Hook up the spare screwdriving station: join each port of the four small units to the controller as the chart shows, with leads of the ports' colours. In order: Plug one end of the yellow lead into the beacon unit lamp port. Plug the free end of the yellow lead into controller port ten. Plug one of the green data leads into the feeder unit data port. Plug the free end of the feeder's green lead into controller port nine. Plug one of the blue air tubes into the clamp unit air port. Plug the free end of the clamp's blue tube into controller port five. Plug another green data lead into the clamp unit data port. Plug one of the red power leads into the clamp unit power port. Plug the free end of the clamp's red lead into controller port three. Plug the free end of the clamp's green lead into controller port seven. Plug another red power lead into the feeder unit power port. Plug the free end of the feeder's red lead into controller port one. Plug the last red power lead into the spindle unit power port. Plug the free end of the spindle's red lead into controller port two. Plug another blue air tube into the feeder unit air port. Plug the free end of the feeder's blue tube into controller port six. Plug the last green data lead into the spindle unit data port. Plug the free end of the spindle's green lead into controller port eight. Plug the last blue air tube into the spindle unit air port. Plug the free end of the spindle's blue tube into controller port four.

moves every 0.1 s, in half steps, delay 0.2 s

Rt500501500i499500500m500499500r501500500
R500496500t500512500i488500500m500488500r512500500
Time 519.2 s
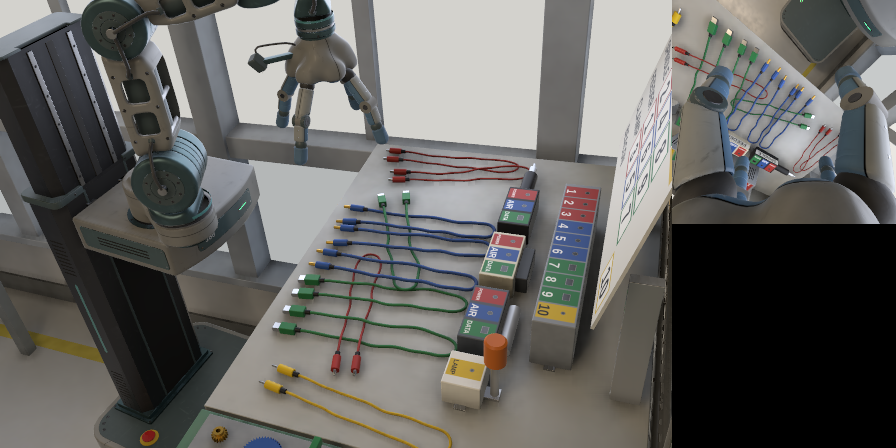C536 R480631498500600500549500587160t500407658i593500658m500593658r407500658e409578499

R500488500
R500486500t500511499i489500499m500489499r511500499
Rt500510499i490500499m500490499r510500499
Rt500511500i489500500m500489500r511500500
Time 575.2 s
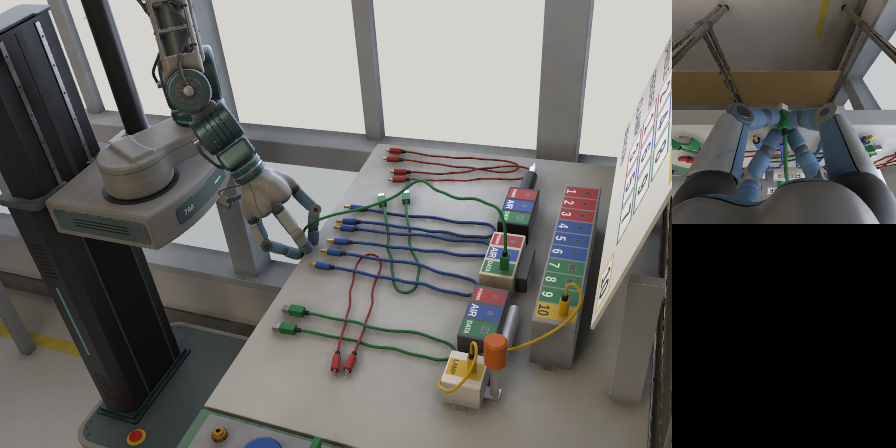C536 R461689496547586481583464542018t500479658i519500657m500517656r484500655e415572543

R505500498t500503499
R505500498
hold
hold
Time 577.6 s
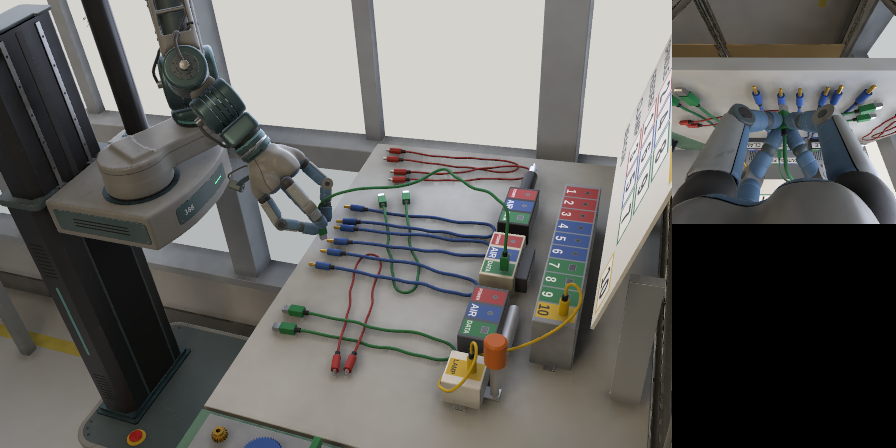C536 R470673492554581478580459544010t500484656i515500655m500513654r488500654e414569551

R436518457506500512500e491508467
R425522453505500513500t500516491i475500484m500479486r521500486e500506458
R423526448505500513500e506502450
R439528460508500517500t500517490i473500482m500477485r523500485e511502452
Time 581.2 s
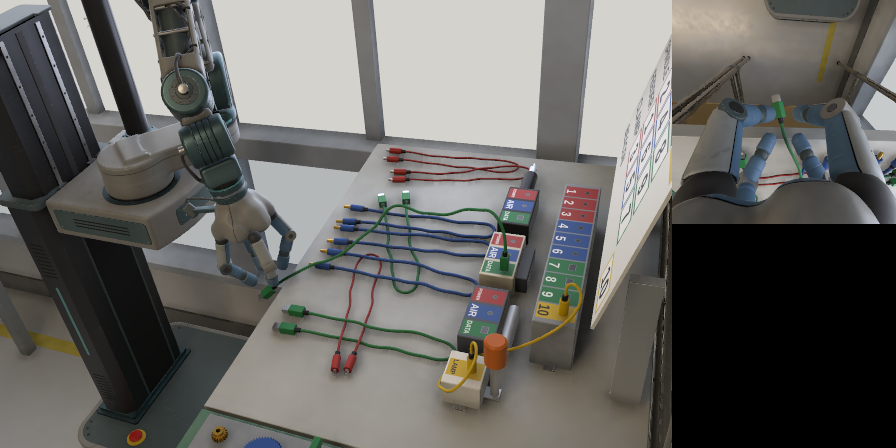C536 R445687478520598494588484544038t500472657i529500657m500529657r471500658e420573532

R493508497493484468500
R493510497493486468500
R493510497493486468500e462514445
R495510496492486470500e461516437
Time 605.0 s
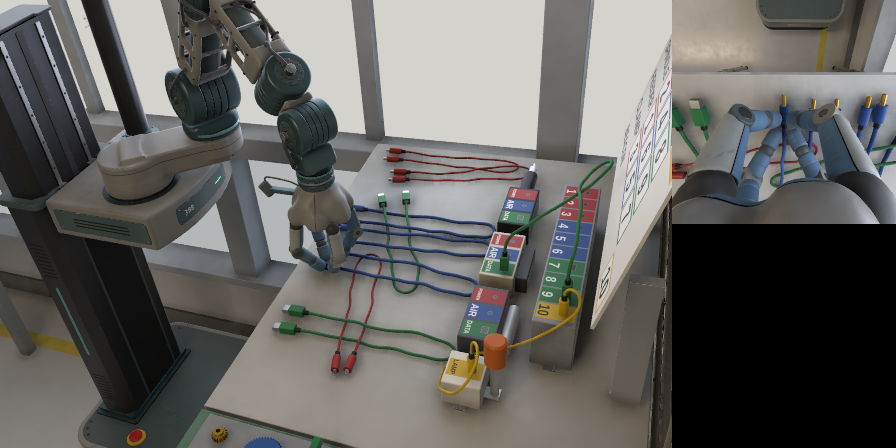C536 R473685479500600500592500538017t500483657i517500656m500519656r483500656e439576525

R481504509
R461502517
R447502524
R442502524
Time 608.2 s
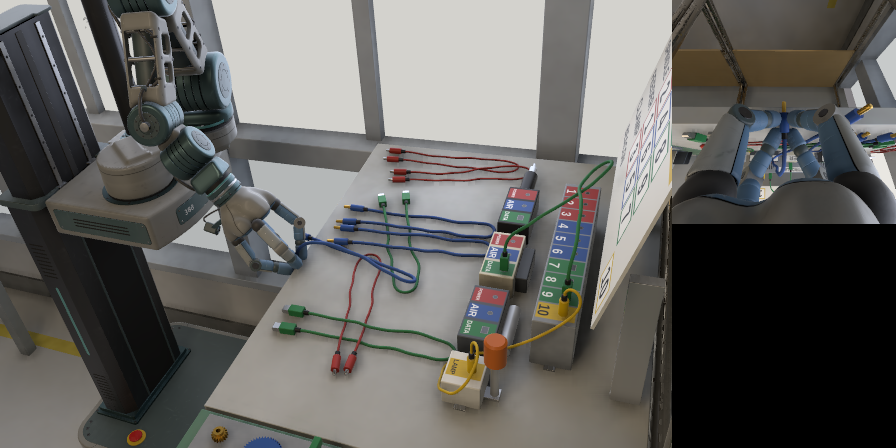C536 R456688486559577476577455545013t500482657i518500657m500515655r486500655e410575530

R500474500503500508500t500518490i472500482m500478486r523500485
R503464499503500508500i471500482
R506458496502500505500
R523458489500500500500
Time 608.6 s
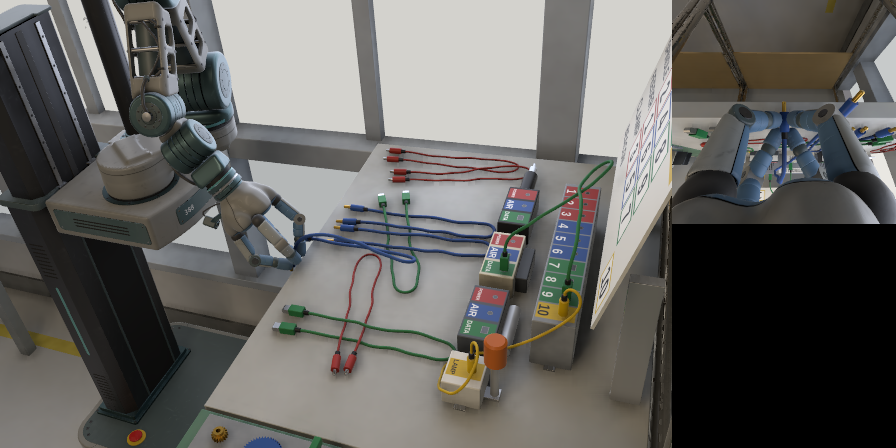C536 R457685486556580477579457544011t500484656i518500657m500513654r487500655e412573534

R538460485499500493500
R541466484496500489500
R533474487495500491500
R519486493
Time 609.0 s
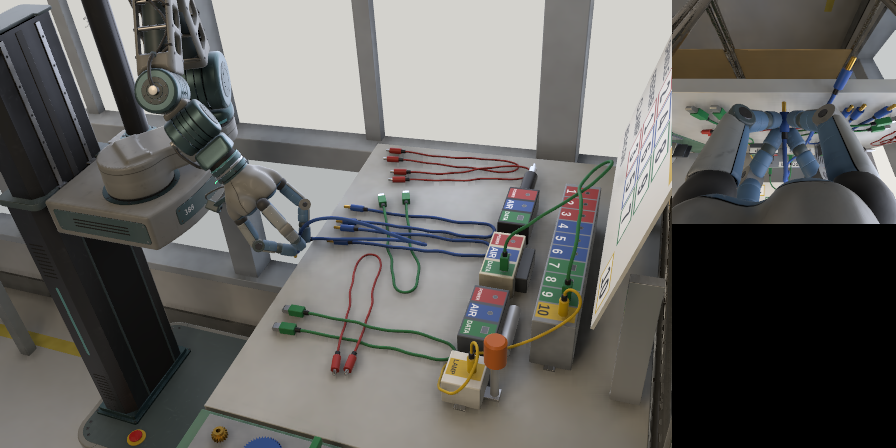C536 R461677484556580477579457544011t500484656i518500657m500513654r487500655e414570541

R506496496
hold
hold
hold
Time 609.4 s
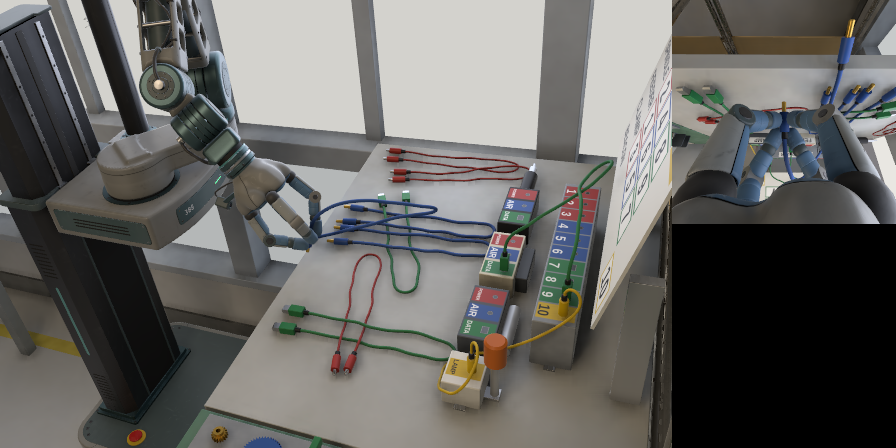C536 R466673482558577476578455545011t500484656i518500657m500513654r487500655e415570541

hold
R509480495
R523460489501500498500
R541450473500500496500
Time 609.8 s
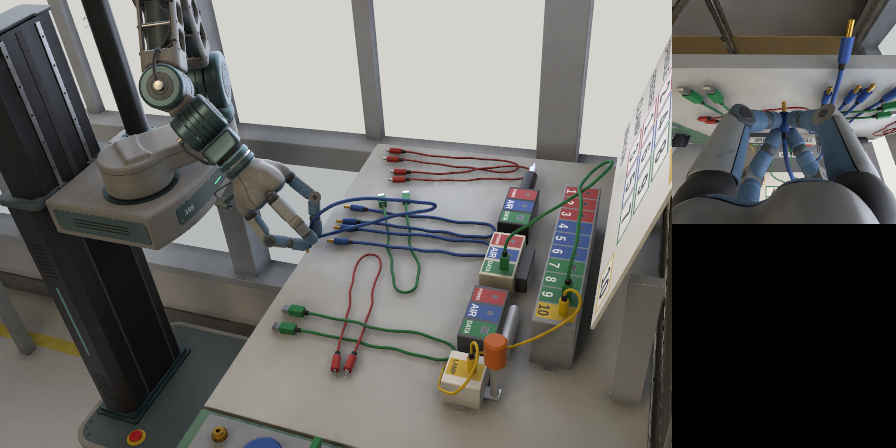C536 R466673482559577476578455545011t500484656i518500657m500513654r487500655e415570541

R558450457498500495500
R568464441496500489500
R574480431495500487500
R575490425496500485500t500520488i468500478m500475482r526500481
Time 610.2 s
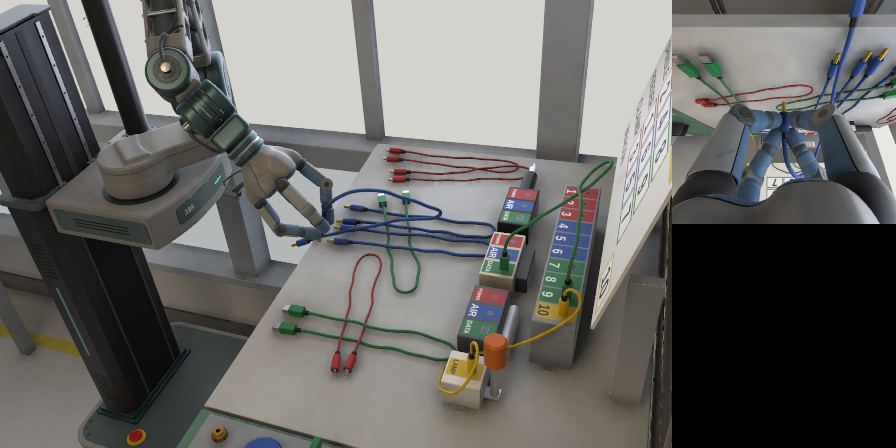C536 R474664476560576475577454545011t500484656i518500657m500513654r487500655e417569543

R575494425496500485500t500523486i465500475m500471479r530500478
R575496425494500484500t500525484i462500471m500468476r532500475
R577496426493502486500e532534438
R576498432495502487500e535536439
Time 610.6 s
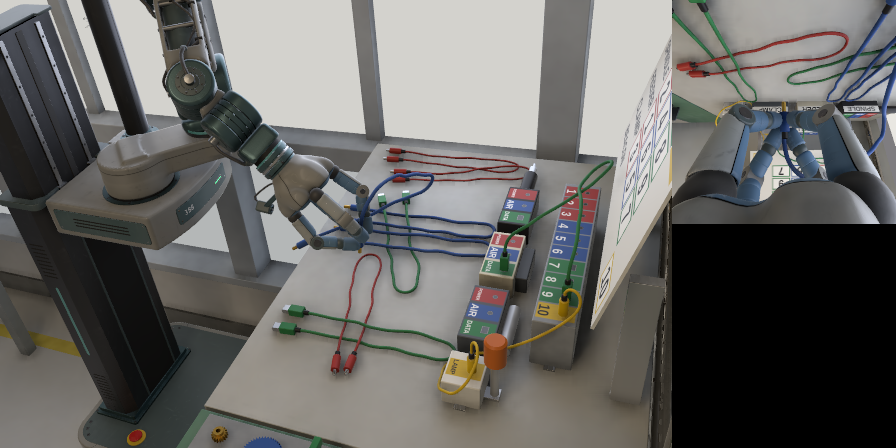C536 R490660461567569474572448546010t500484656i517500657m500513654r488500654e423573528

R576500438496500489500e535536444
R575504445495500491500
R575508454496502494500
R576510461498502495500
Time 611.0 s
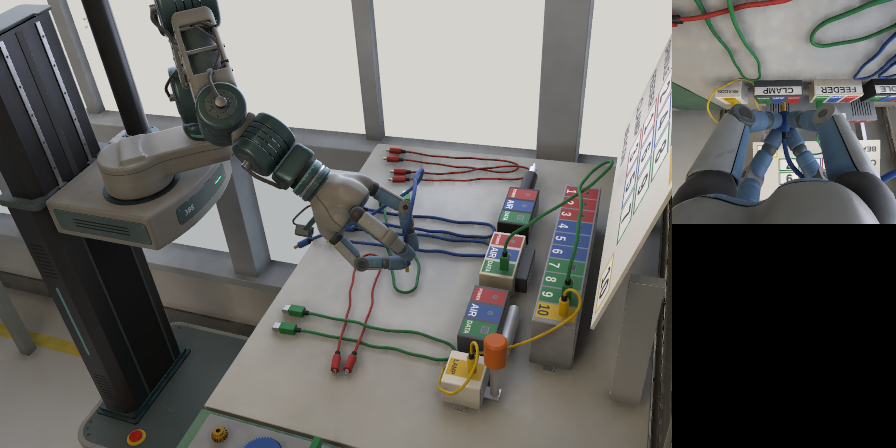C536 R507660446573563472567444548009t500484656i517500657m500512654r488500654e431580515

R573512466
R562518472
R547522480
R531526486
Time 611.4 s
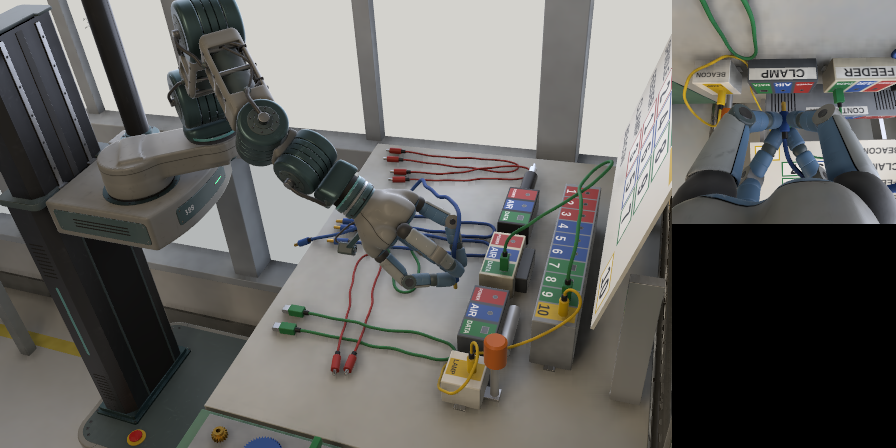C536 R523662437574560471566442548009t500484656i517500657m500512654r488500654e440587506

R522526491
R512518494t500523486i464500474m500472479r529500478
Rt500518490i472500482m500479486r522500485
hold
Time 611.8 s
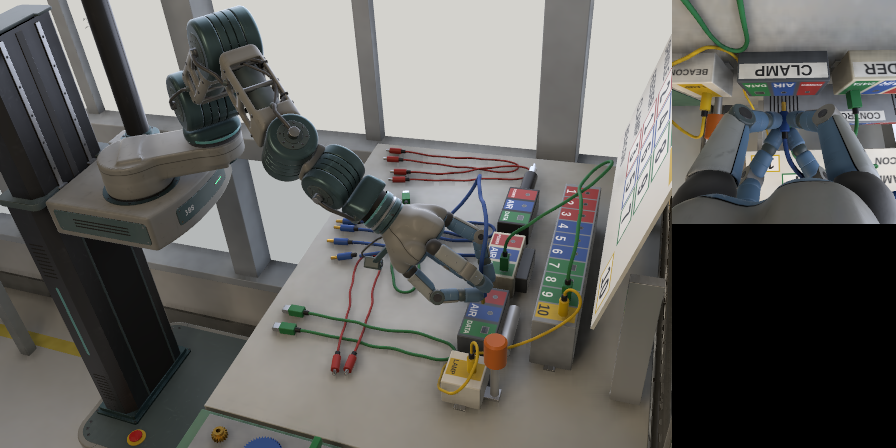C536 R531667434575560470566442548009t500484656i517500657m500512654r488500654e445593501

hold
Rt500518490
hold
hold
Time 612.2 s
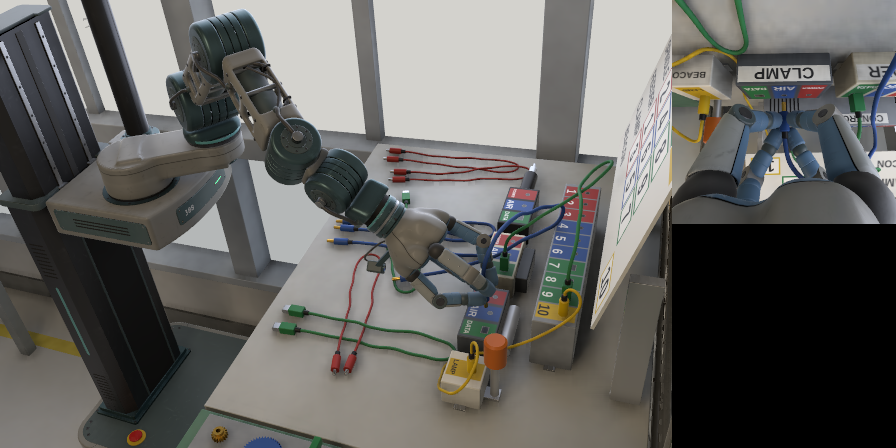C536 R532668434575560470566442548010t500484656i517500657m500513654r488500654e445593501

hold
R503504499503500504500
R505506498506500507500
R505508498507500508500
R504508497506500507500
R503508499
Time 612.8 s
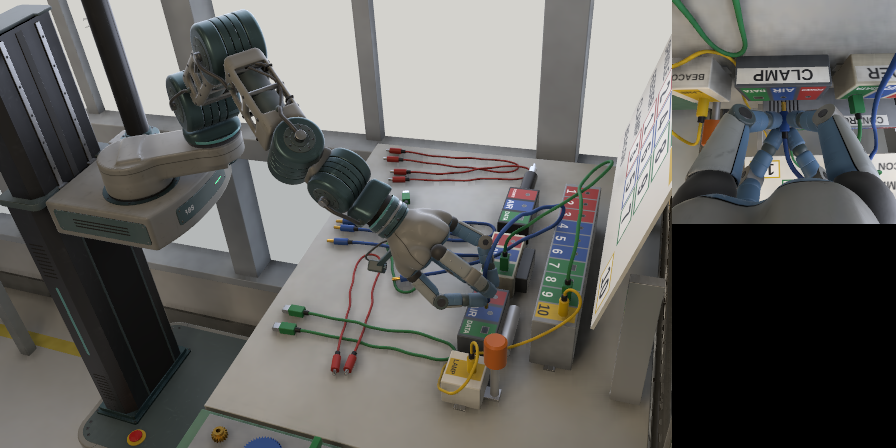C536 R532669434573562471567443547010t500484656i517500657m500513654r488500654e446594500

R503508499
R503506499
R504504497
R505504498
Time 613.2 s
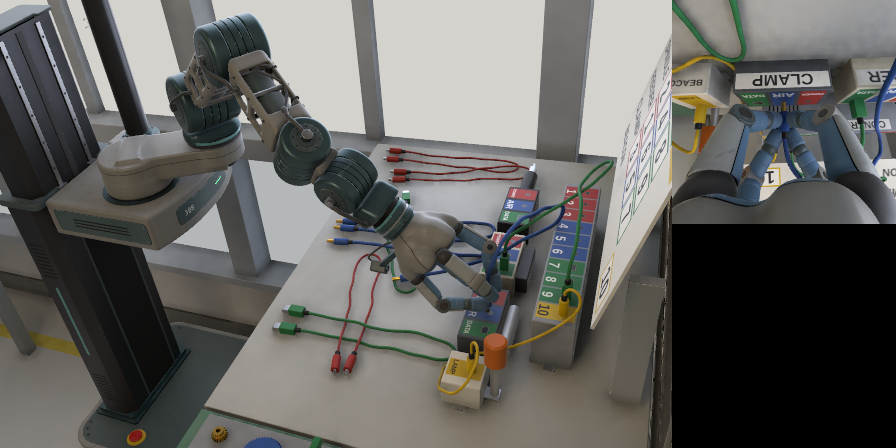C536 R533671433571565473569444546010t500484656i517500657m500513654r488500654e447595499

R505506498t500519489i470500480m500477485r524500484
R503508499t500521488i466500477m500474482r527500481
R497508501t500518490i472500482m500479486r522500485
Rt500519489i470500480m500477485r524500484
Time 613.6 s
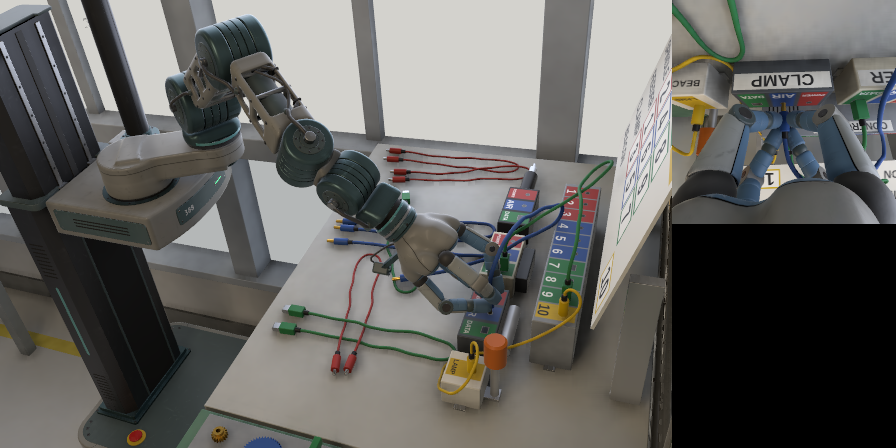C536 R534671433571565473569444546010t500484656i517500657m500513654r488500654e448595498

R500506500t500521488i467500477m500474482r527500481
Rt500524485i463500473m500470478r530500477
Rt500525484i462500471m500469476r532500475
R500506500
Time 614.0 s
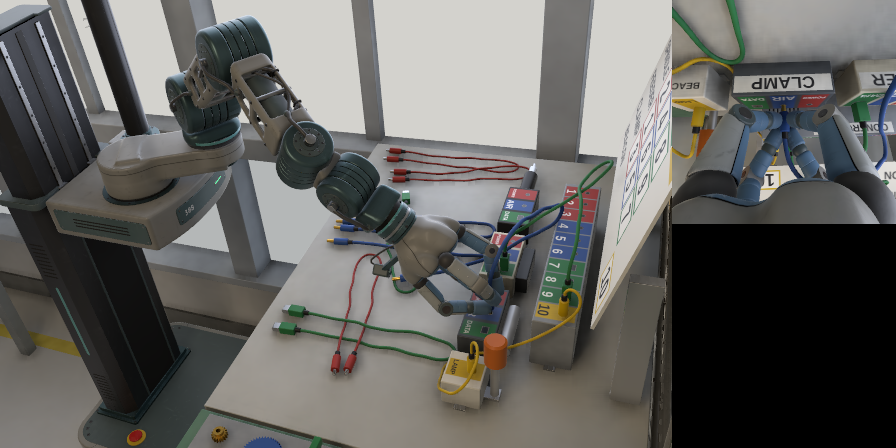C536 R533672433571565473569444546010t500484656i517500657m500513654r488500654e448596498

R502514501
R503522499501500498500
R505526498499500497500
R505526498499500497500
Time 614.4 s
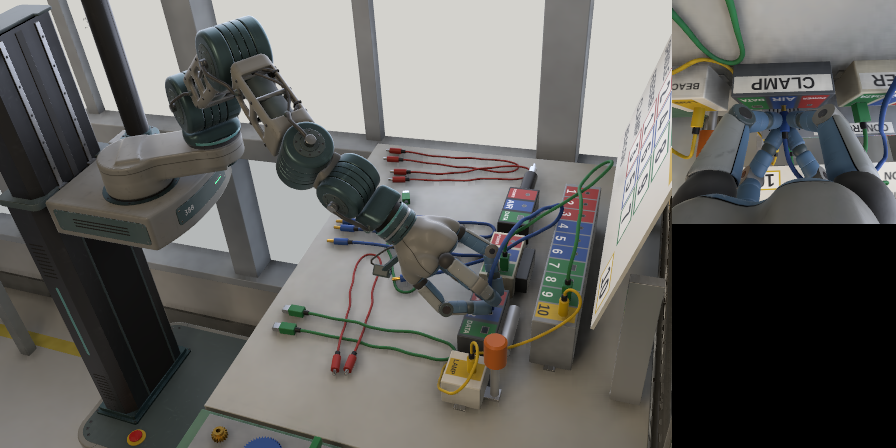C536 R533672433571565473569444546009t500484656i517500657m500512654r489500654e448596498

R505526498
R505520498
R500504500
R497496501
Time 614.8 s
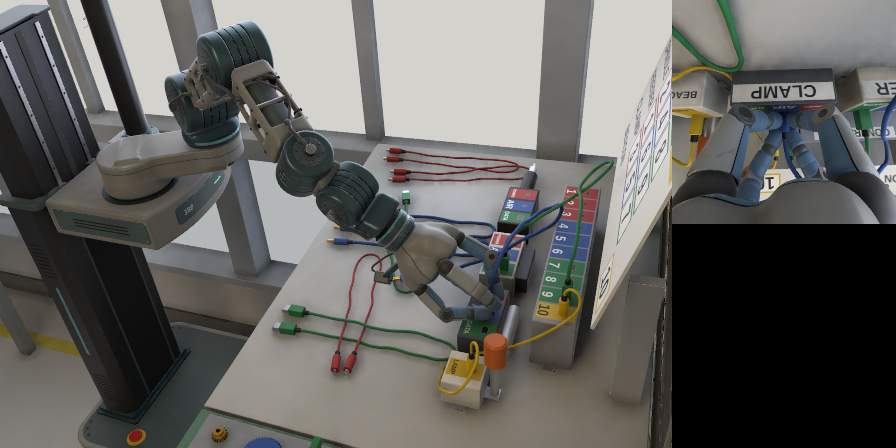C536 R534675433573563472567443547009t500484655i517500657m500513654r488500654e448597497

R496494503
Rt500523487i465500475m500472480r529500479
Rt500523486i464500474m500471479r530500478
Rt500525485i462500472m500469477r531500476
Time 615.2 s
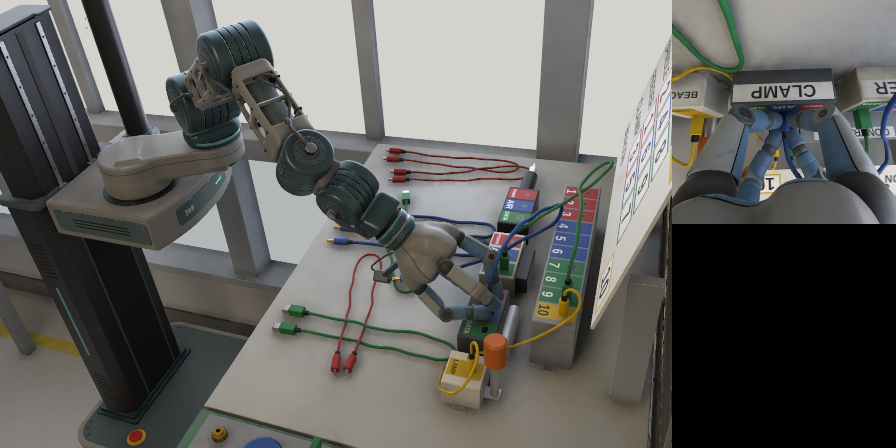C536 R533674433572564472568443546009t500484655i517500657m500512654r489500654e448597498

hold
R500500500
R500504500t500524485m500470477
R500502500t500517490i471500481m500478486r522500485
R500500500t500503497i491500494m500497497r503500497
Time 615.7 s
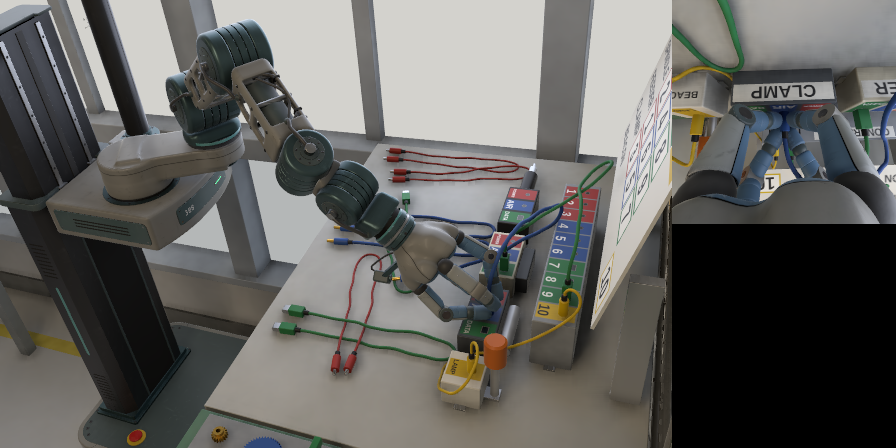C536 R533674433572563472568443546009t500484656i517500657m500512654r489500654e448597498

Rt500493501i505500500m500511503r489500503
Rt500491502i508500501m500513504r486500504
Rt500491502i508500501m500513504r486500503
R497498501t500492502i505500501m500506502r493500502
R490494502t500493502i504500501r498500500
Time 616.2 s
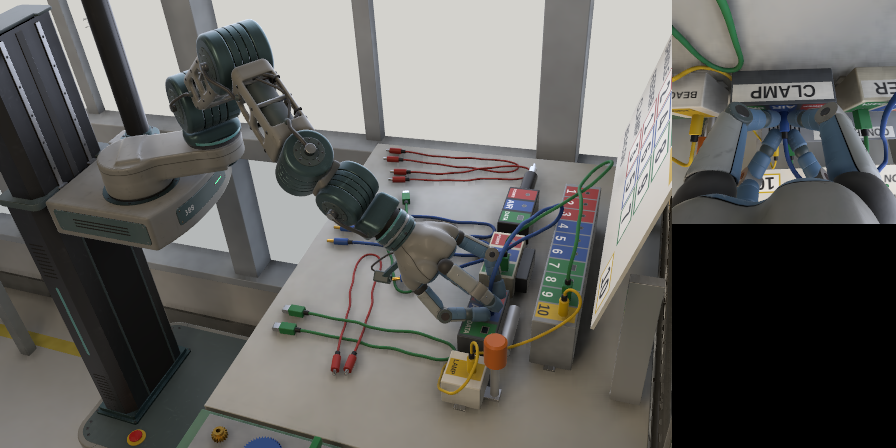C536 R534674433572563472568443546021t500480656i521500657m500519656r481500656e448597498

R482484505t500494502m500499500r501500500
R475472510t500496502i500500501
R472464513502498501500t500499500i499500500
R470462517501496507500t500507497i492500497m500493497r507500497
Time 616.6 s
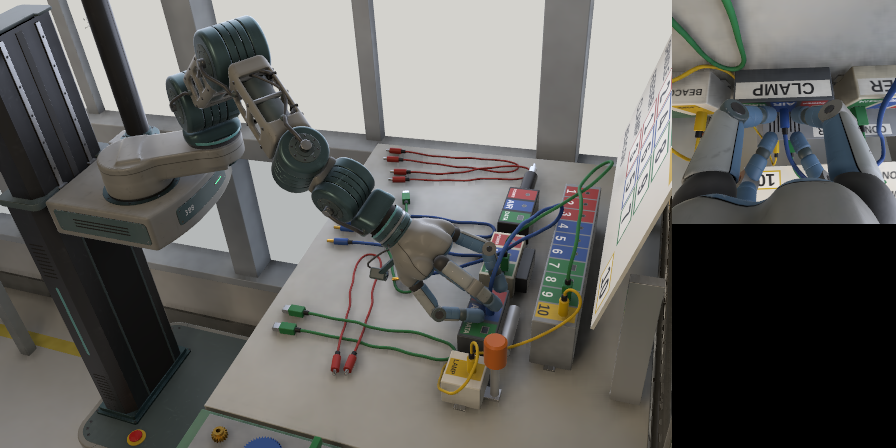C536 R532672434572563472568443546034t500472658i526500658m500525658r474500658e447595499

R470468517502496514500t500503499i498500499m500499500r501500500
R478480523507494523500t500507498i491500497m500492497r508500497
R485492526510492531500t500509496i486500494m500486494r514500494
R487498527508490535500t500513494i482500491m500482491r518500491
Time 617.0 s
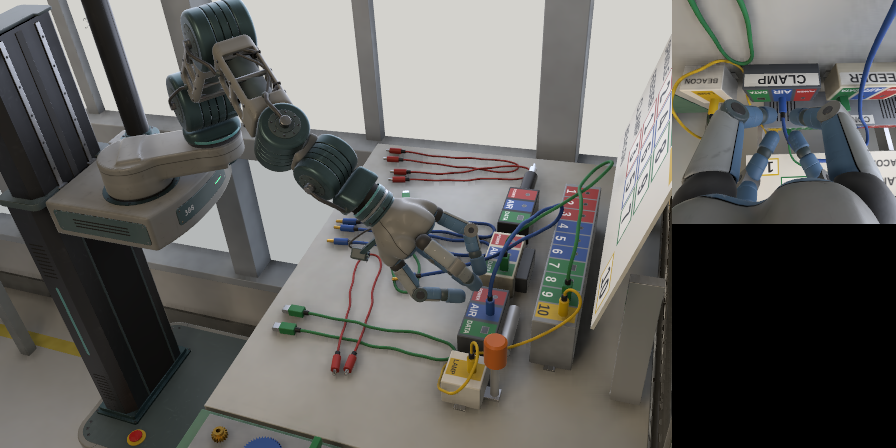C536 R525665437570567474569446547027t500475657i522500656m500522656r478500656e442588503

R486498529507490537500t500497502i507500503m500507503r493500503
R486496531509490537500
R486498529509490537500
R487498527509490537500
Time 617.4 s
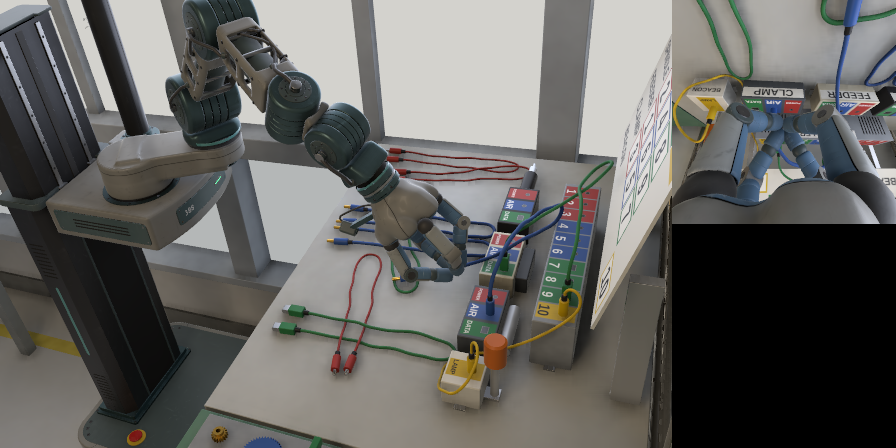C536 R521664443553583483578460549009t500484653i512500652m500512652r488500652e444586506

R486498529509490537500
R486500529509490537500
R486502529507490537500
R486512533508490535500e539528503
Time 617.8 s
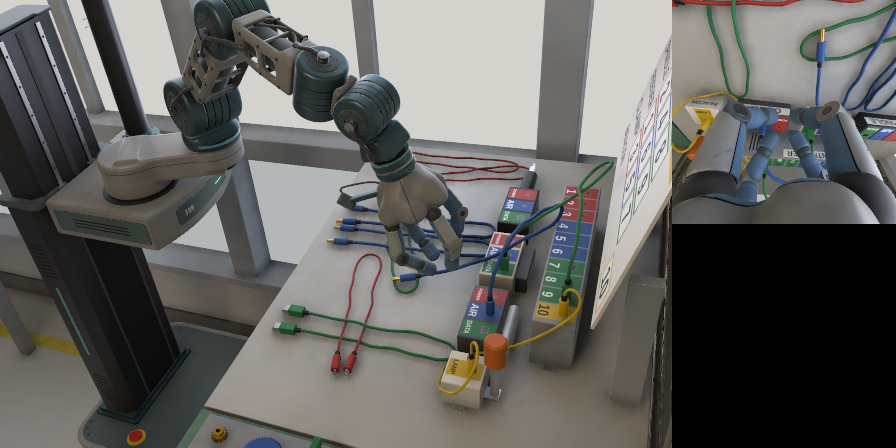C536 R518664450530595492582478553028t500476657i523500658m500523658r476500657e449586506

R483528541509492533500
R480550543506494525500
R478564543502496514500
R481560535
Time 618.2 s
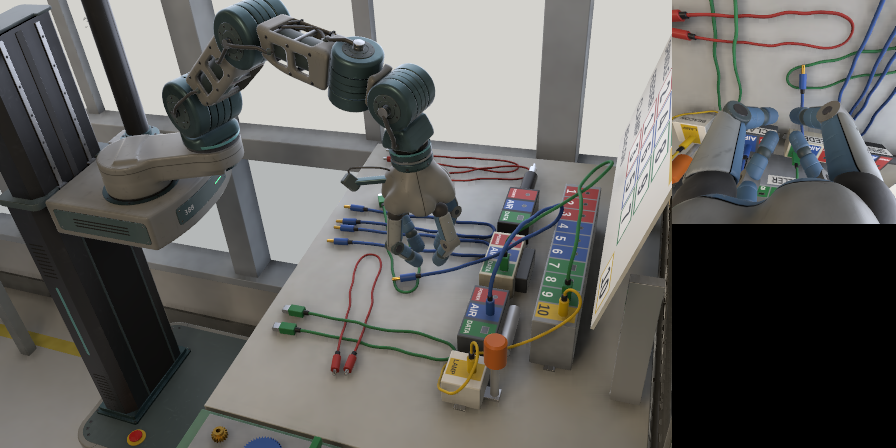C536 R513667457506600499582495558028t500476657i524500658m500524658r476500658e457591506

R486544524
R492524512
hold
hold
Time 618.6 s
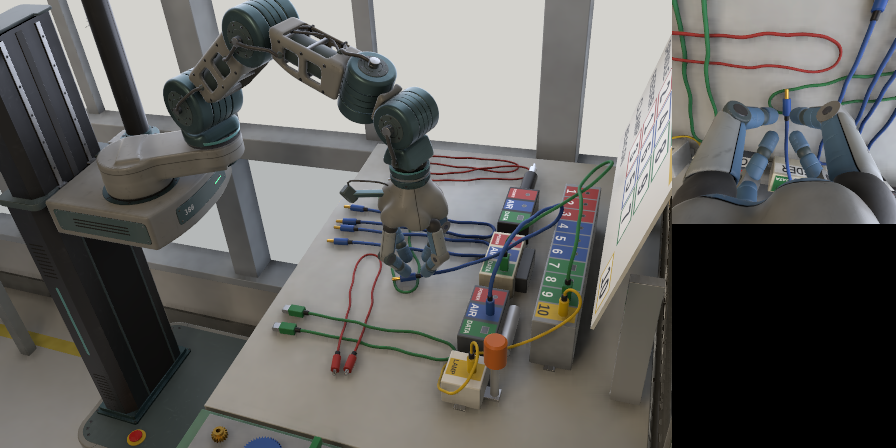C536 R509679465500600500581500559028t500476657i524500658m500524658r476500658e458592510

hold
R500502500499500493500
R500502500498500486500
R498502499496500476500
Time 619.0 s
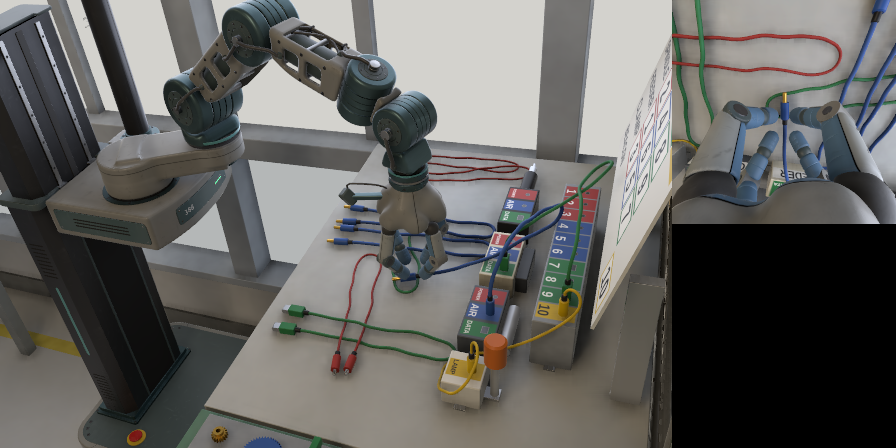C536 R509680465501600500581500559028t500476657i524500658m500524658r476500658e458592511

R498502499496500471500
R499504502497500474500
R499506502497498479500
R499516502500498487500
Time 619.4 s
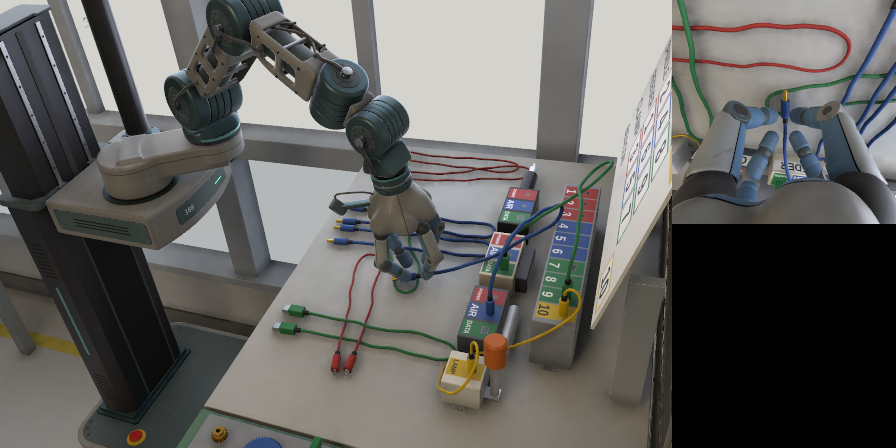C536 R509681465518598497580488559028t500476657i524500658m500524658r476500658e452588513

R498524499
R500518500
R500506500
R500500500498500499500
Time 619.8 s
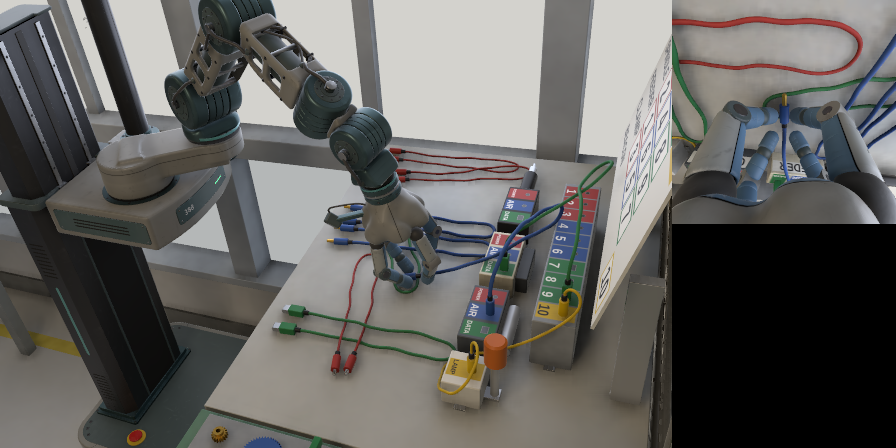C536 R509685465525597497578482560028t500476657i524500658m500524658r476500658e449587513

Rt500505500i495500500m500495500r505500500
R500500500
Rt500505500i494500500m500495500r505500500
Rt500501500i498500500
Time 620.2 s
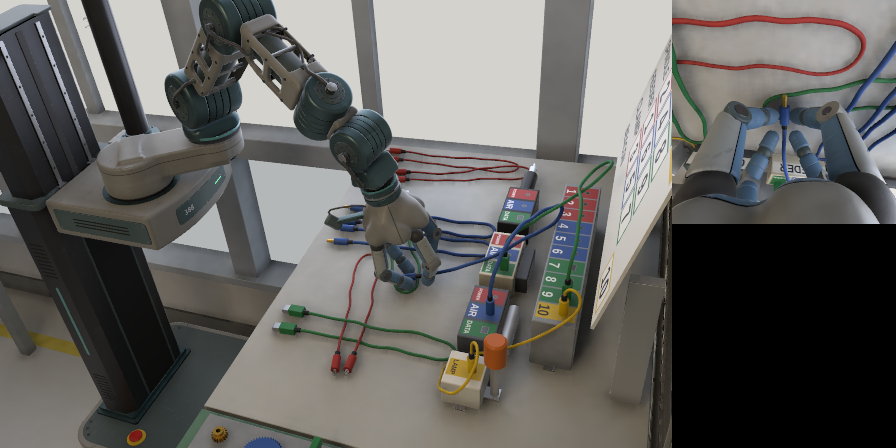C536 R510685465526597496578482560024t500479658i522500658m500522658r478500658e449587513

Rt500504498i494500497m500495498r505500498
Rt500507496i488500494m500491495r509500495
Rt500509495i485500492m500488493r512500493
Rt500510496i485500493m500489495r511500495
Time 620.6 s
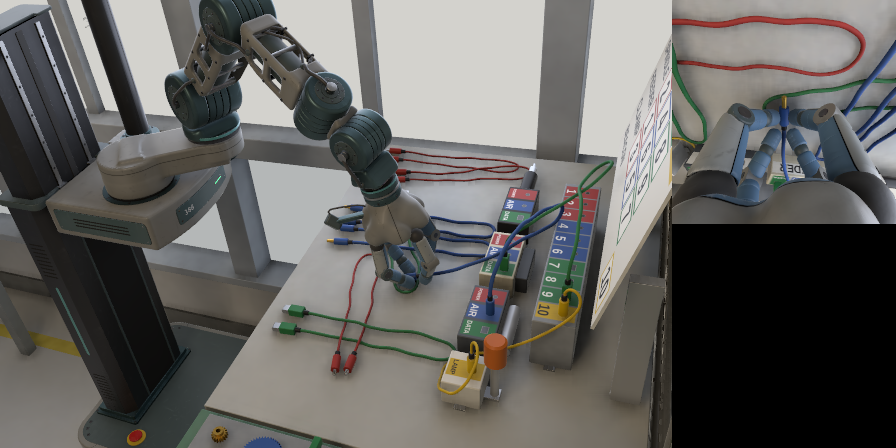C536 R510685465526597496578482560017t500481657i520500658m500517657r483500657e449587513

R493498501500502500500t500509496m500490495
R482492505500504500500
R466490511500508500500r509500495
R451490515500510500500
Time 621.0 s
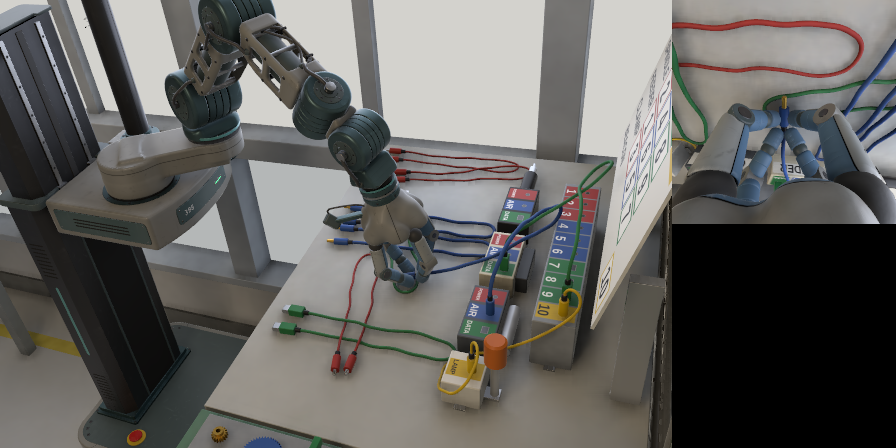C536 R509684465526597496578482559014t500482657i519500657m500514656r486500656e449587513

R443494517500510500500
R442498519502510501500e468482531
R441498521502510501500
R441500523499508502500
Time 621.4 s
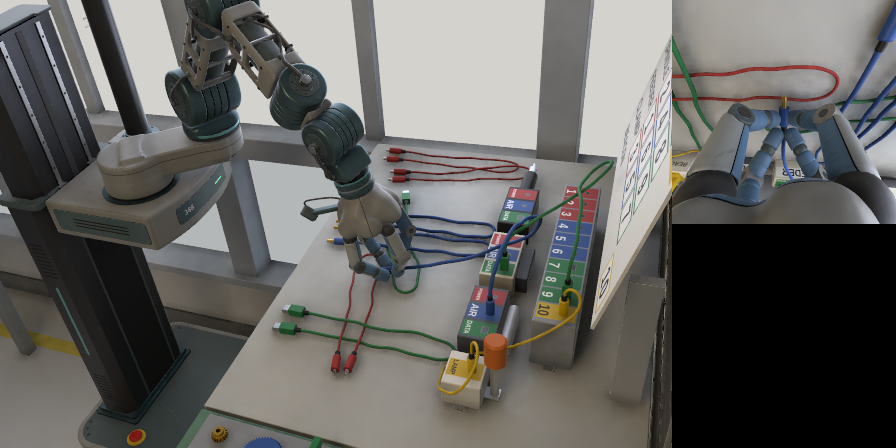C536 R498683468526596494582481554014t500482657i519500657m500514656r486500655e443582518

R441500521499508502500
R443502522502508501500
R443502522502508501500
R442502524499508502500
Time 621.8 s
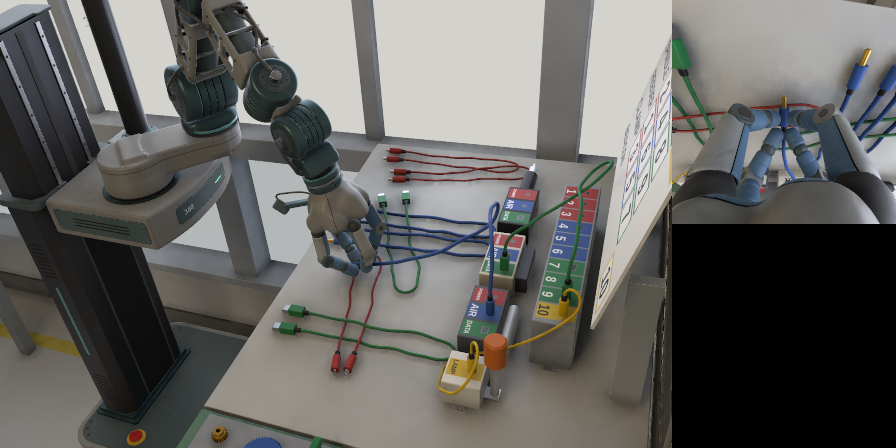C536 R486683473525596492586482548014t500482657i519500657m500514656r486500655e437578525

R442504524499508502500
R442506524501506503500
R443506522502506505500
R445508523503506508500
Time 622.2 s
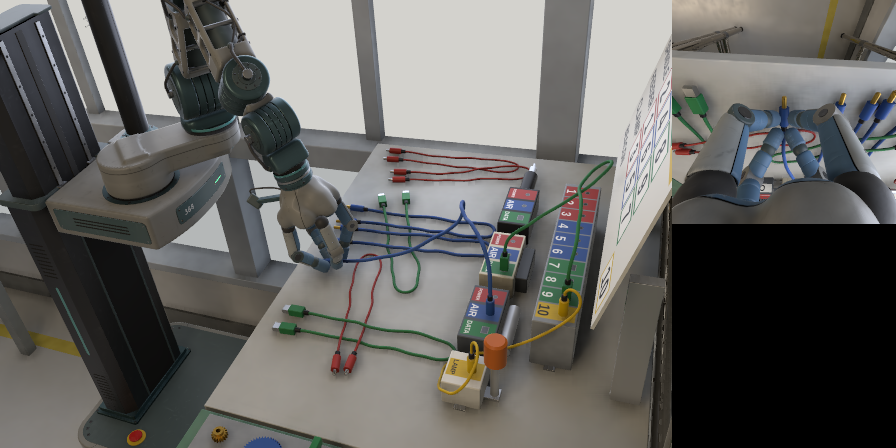C536 R473684478524597491588482543014t500482657i519500657m500514656r486500655e430574531

R450510523505504509500
R457510517506504507500
R470506512502502505500
hold
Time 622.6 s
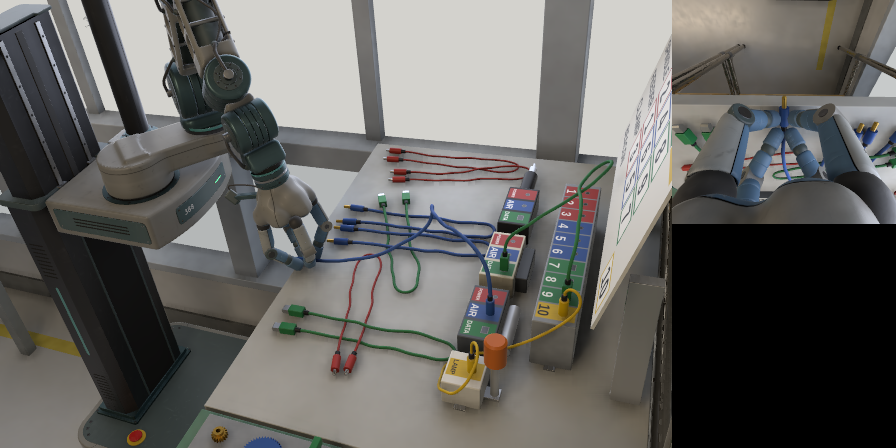C536 R462686483520598492591485540014t500482657i519500657m500514656r486500655e426572535

R497500501501500503500
hold
hold
R499500502t500508497i487500494m500492496r507500497
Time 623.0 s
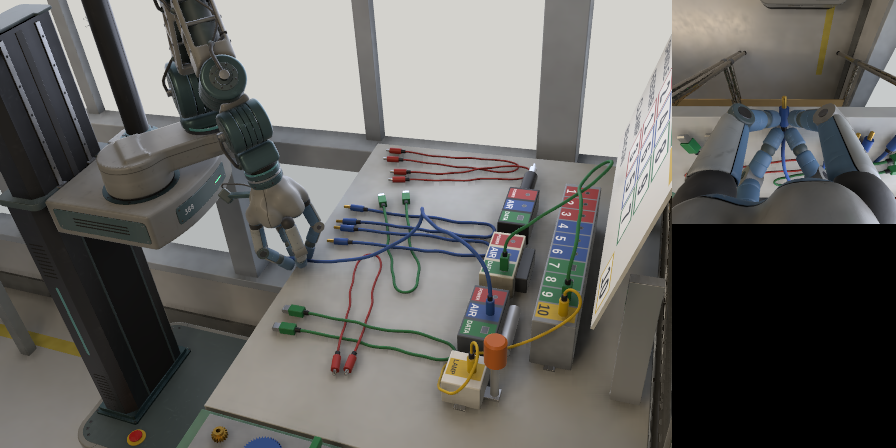C536 R459686484517598492591487539014t500482657i519500657m500514656r486500655e425572536

Rt500506497i490500495m500495497r504500498
R498500499501500498500t500505498i492500496m500497498r502500499
R495504502498500495500t500504498i494500497m500498499r501500499
R492508503494500488500t500503499i494500498m500499500r501500500
R492508503491500481500i495500498r501500500
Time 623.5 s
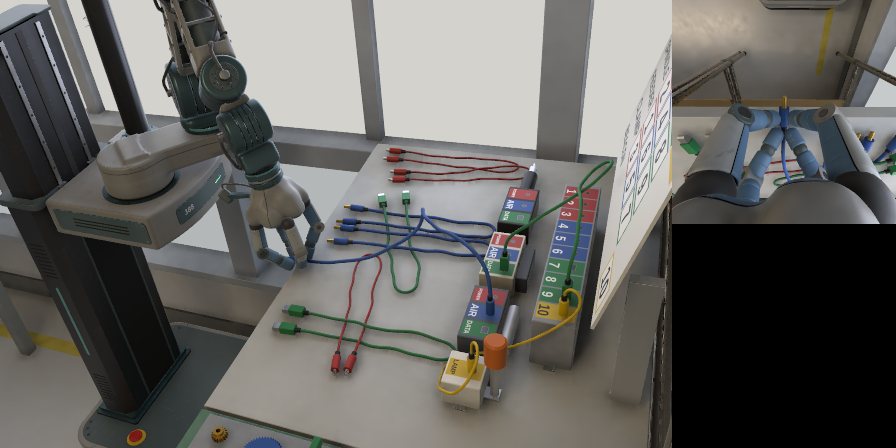C536 R459686484518598493591486539014t500481657i519500657m500515656r485500655e425572535

R492504503490500473500t500503499m500499500r500500501
R494506504489500468500i496500498
R494508504487500467500t500502499m500500499r499500500e467508491
R494510504485500466500e459518483
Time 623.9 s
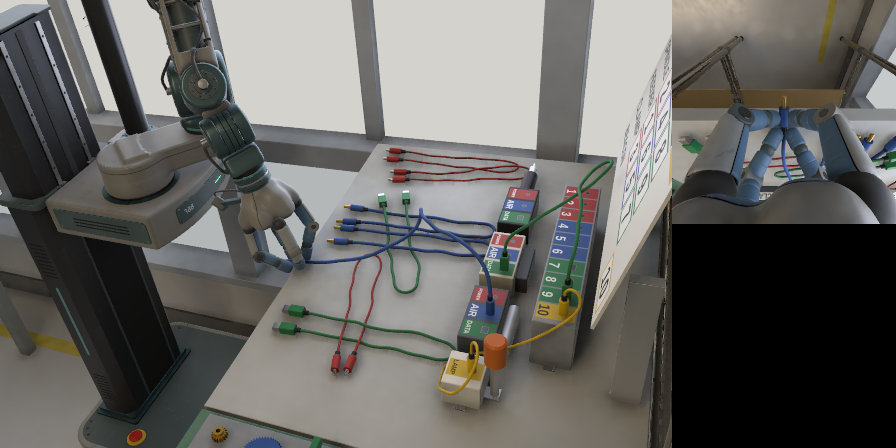C536 R458687485531594487589477540016t500481657i519500658m500516656r485500656e421571536

R495510502487500467500i496500499m500501500e457524473
R497510501490500473500
R500508500493500481500i497500499m500500501
Rt500502500
